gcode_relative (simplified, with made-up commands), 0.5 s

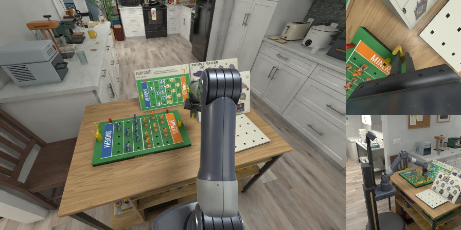R 602 -148 118, 13 -6 -99, -50 -87 -1, 13. Base. Head -14 44. Camera 21 132 726, 70 -18 -69, -25 -97 0

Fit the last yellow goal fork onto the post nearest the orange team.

G91 G1 X17.0 Y70.2 Z-1.8 A-1.4 B-1.6 C25.6 S0.0
